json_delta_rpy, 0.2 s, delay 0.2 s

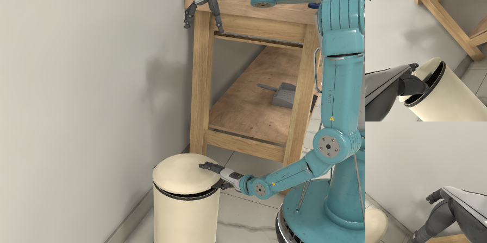R 564 37 869, 0 0 -100, 100 0 0, 96, tips 15 -12 123, 21 106 124, 4 106 125. L 421 172 350, 43 -16 -89, -84 30 -46, 70, tips 18 -65 112, 27 -146 94, 4 -153 102. Camera 100 1255 1217, 35 -81 -47, -91 -41 2

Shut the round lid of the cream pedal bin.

{"left": {"position": {"x": -10.2, "y": 1.4, "z": -9.3}, "rotation": {"roll": -0.3, "pitch": -0.5, "yaw": 0.5}, "grip": 0.83, "thumb": {"thumb_x": -1.2, "thumb_y": 2.1, "thumb_z": 1.1}}}
